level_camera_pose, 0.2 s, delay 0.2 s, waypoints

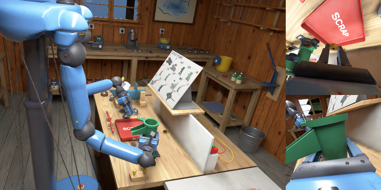R 114 697 1060, 11 0 99, 99 0 -11, 77. L -6 708 1299, 49 84 -23, 42 1 91, 28. Base. Camera 1623, 4 40 91, 99 -11 0
R528674515511500599599500489077 L499677575549584477542501591028 B500500500

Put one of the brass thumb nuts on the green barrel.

R528680515512499599599501488067 L498677575550584477541500591000
